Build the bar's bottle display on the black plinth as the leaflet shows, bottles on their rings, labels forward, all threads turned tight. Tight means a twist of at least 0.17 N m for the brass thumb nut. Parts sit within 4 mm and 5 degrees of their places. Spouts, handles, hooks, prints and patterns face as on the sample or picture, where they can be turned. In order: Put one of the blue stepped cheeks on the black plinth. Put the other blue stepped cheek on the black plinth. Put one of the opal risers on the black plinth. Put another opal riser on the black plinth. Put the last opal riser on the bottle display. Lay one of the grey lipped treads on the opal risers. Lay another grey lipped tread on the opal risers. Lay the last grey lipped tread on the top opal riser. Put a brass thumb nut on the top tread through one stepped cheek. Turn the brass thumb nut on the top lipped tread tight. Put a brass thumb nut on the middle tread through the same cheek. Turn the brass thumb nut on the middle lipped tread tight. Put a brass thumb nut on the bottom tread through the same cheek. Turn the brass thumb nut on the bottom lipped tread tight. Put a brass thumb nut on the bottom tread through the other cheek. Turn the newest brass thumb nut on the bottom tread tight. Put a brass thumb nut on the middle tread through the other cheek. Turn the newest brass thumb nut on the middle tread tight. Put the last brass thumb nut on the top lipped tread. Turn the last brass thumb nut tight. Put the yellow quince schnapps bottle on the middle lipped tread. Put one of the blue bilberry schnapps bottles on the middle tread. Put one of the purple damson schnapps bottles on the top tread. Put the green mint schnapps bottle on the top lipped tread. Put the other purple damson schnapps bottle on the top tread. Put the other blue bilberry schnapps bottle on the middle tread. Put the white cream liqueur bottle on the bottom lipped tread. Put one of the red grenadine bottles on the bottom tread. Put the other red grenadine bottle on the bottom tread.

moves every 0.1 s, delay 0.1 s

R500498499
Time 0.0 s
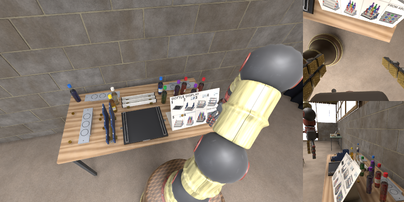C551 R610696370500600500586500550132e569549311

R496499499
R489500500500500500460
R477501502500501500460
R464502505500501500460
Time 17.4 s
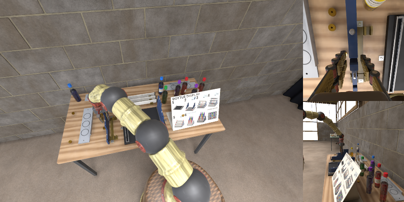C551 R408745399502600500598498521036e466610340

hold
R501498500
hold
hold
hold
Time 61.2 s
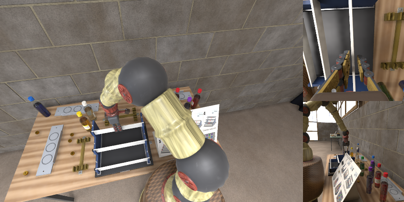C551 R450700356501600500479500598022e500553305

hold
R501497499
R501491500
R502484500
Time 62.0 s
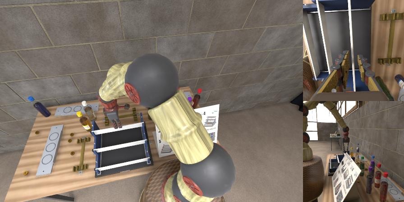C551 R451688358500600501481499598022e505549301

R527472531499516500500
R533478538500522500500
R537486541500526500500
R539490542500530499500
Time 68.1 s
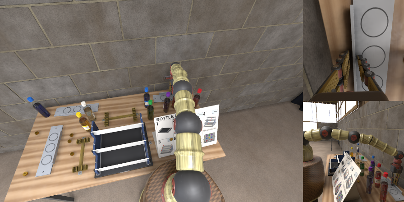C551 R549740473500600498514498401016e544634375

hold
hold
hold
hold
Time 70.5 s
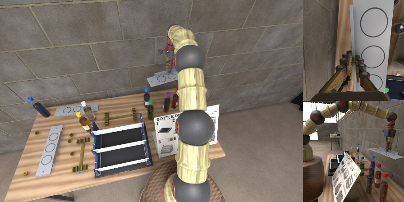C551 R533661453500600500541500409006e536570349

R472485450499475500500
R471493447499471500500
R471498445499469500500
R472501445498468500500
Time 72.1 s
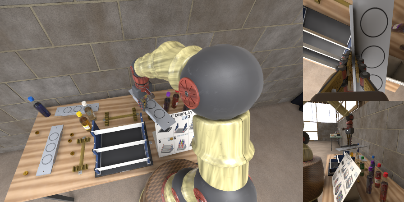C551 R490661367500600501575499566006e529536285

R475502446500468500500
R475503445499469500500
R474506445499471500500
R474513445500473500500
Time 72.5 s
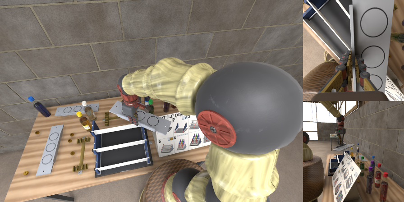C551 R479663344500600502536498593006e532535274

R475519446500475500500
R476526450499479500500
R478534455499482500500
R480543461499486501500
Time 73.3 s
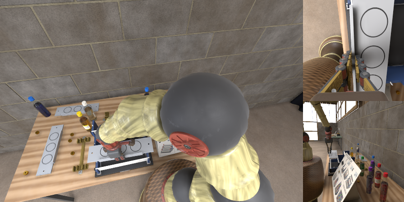C551 R461696306501600501481499598006e514543279

R498540495
R500526498
R501515499e486511505
R500505500
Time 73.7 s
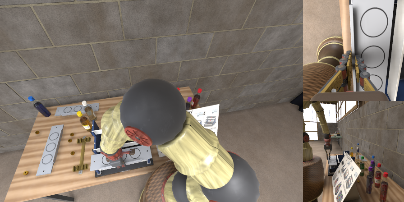C551 R461711304500600501479499598006e505549283

R501500500
hold
hold
hold
hold
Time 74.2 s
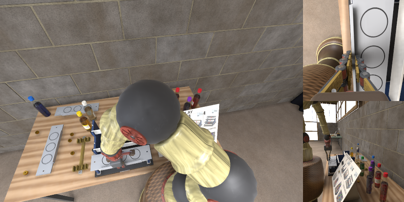C551 R460712304500600501480499598006e503549283

R502498501501499500500
R502498502
R502498502
hold
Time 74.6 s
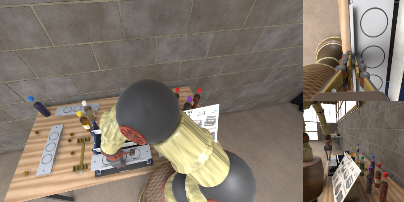C551 R460713305500600501479499598006e503550284

hold
hold
R501499503
R501502506
R501504504500501501500
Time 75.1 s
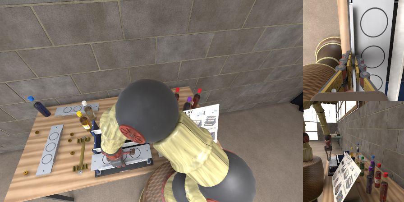C551 R460713306500600501479499598006e503550284

R501505501
R501507500
R501509500501500500500
R502507500
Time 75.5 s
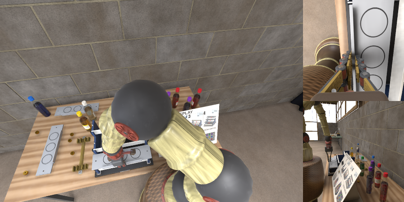C551 R460717306500600501480499598006e500552286

R502504500
hold
hold
R501501499500500500516
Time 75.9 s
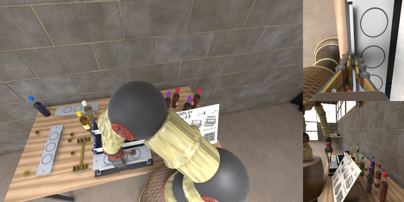C551 R460719307500600501480499598006e498554287

hold
hold
hold
R501499500
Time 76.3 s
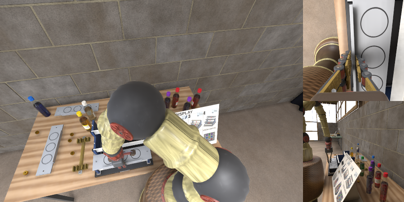C551 R460719306500600501480499598015e497554287

hold
R501496500
R501490500
R502481500
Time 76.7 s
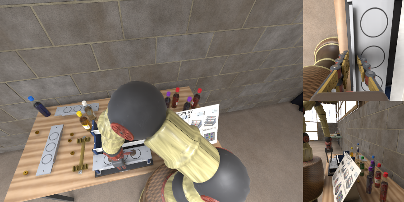C551 R460719306500600501480499598022e498554287

R502472499
R502472499
R501479500
R501489500
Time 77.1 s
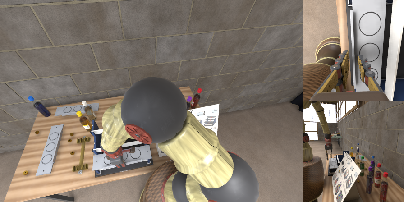C551 R460709306500600501480499598022e505548283

hold
R501498500
hold
hold
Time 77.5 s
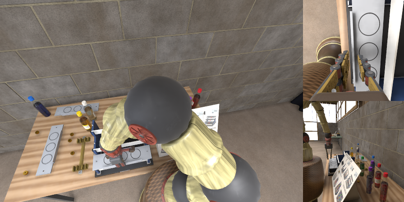C551 R460707307500600501480499598022e507547282

hold
hold
B501504500
B503510500
B505518500
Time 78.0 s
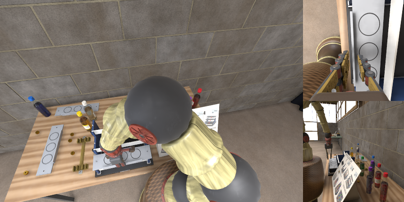C551 R460707306500600501480499598022e507547282

B507525500
B510532500
B512539500
B513545500
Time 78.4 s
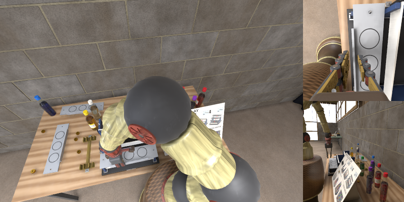C551 R460707307500600501480499598022e508547283

B514551499
B516556499
B518560500
B519563500
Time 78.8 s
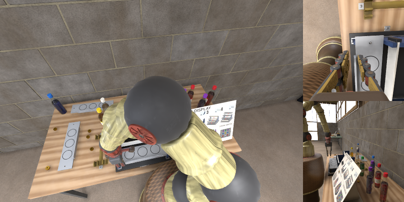C551 R460707307500600501480499598022e509547283

B519567500
B520569500
B521570500
B521570500
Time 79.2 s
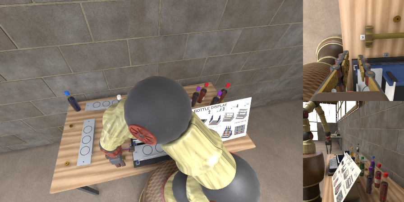C551 R460707307500600501480499598022e510547283

B520570500
B520569499
R502498499 B519567499
B519564500
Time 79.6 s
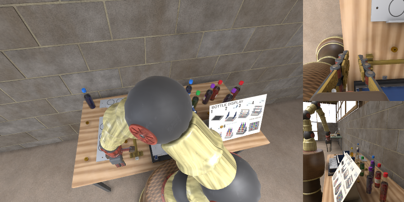C551 R461707307500600501480499598022e508547282

B518561500
B517557500
B515552500
B513546500
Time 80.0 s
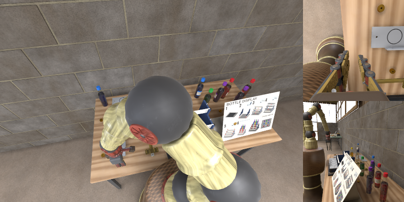C551 R461707307500600501480499598022e511546283

B511540500
B509533500
B508526500
B506519500
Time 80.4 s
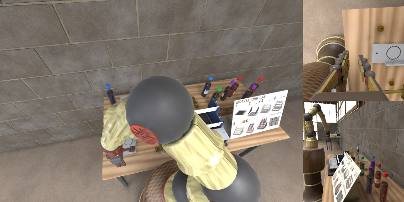C551 R461707307500600501480499598022e510546283

B504512500
hold
hold
hold
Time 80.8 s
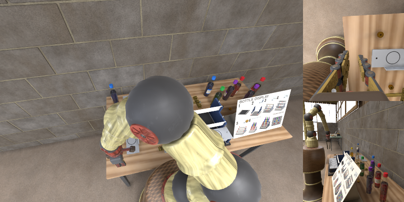C551 R461707307500600501480499598022e508546282

hold
hold
R501501505500502500500
R504503513500505500506
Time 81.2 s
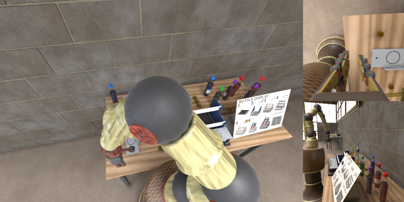C551 R460707307500600501480499598022e507547282

R507507525500512500500
R509510535500518500500
R511513543500525500500
R511514548501531500500
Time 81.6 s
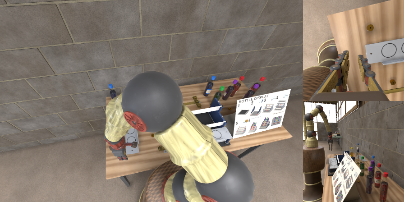C551 R463711319501600500500500600024e505549289

R511515548501535500500
R511514546501536500500
R511514545501537500500
R511513545502537500500
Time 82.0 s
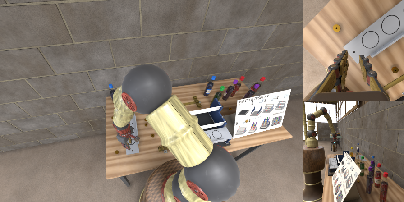C551 R467718338501600499548500588028e502555302

R511514545502537500500
R510514546501536500500
R511514547501534499500
R511514546501530499500
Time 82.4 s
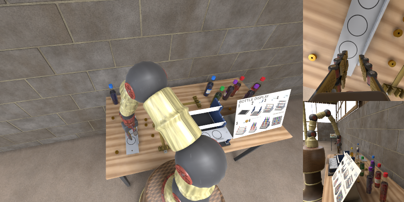C551 R471725357501600499586500551028e501563315

R509512540502524500500
R508509533502518500500
R506505523502511500500
R504503514501506500500
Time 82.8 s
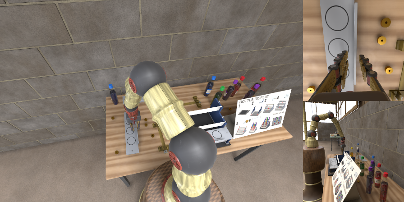C551 R474730373502600500598499521028e501570326

R502501506
R501499502
hold
hold
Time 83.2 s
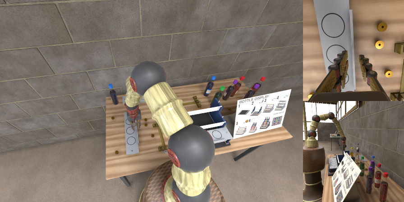C551 R475731376502600500598498518028e502572328

hold
R501504499
R501509499
R501514499
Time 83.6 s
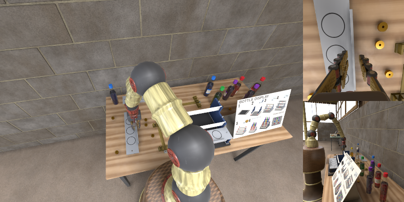C551 R474733376502600500598498518028e501572329

R500514500
R501512500
R501508500
R501504500
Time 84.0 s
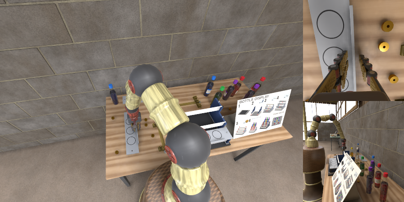C551 R474739375502600500598498518028e500577331

hold
hold
R501499499501500500472
hold
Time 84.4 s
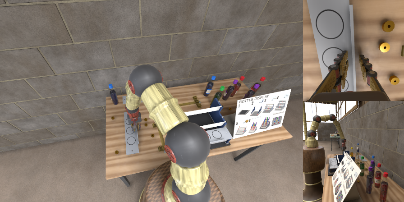C551 R474739376502600500598498518028e499578332

hold
hold
hold
hold
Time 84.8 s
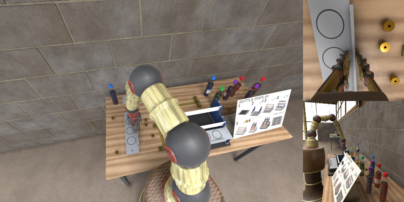C551 R474740375502600501598498518010e499577332

hold
hold
hold
hold
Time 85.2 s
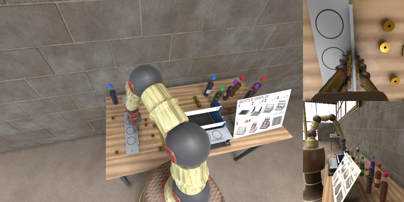C551 R474740375502600501598498518006e499577332

hold
hold
R501492500
R501483500
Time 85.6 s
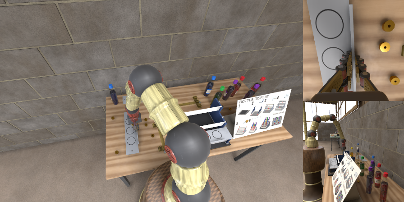C551 R474739375502600501598498518006e499577332

R502469500500500501500
R504455499
R507443499500501501500
R511438498499502500500
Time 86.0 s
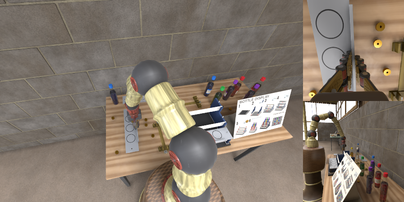C551 R475726375501600501598498518006e503569326

R516437498499504500500
R521439497499505500500
R527442497500507501500
R532447496500509501500
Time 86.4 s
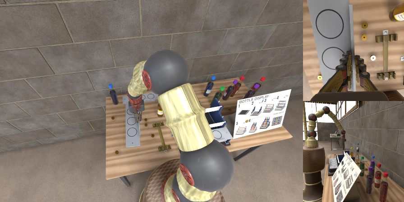C551 R482701374501600501599498512006e513554314

R538453495499511500500
R543458495499513500500
R549465494499517500500
R554470493500520500500
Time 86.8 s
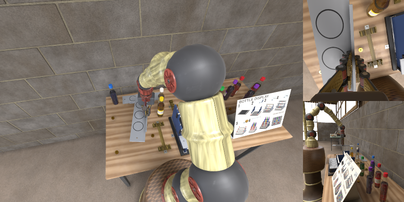C551 R498682373500600500600500495006e524544300

R557476492500523500500
R559482492500525500500
R560488492499526499500
R560492492499526499500
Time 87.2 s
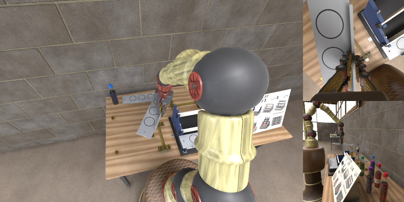C551 R522674370500600500592500461006e533539290

R560495493500527499500
R560497492500527500500
R560500491500527500500
R561502492500526499500
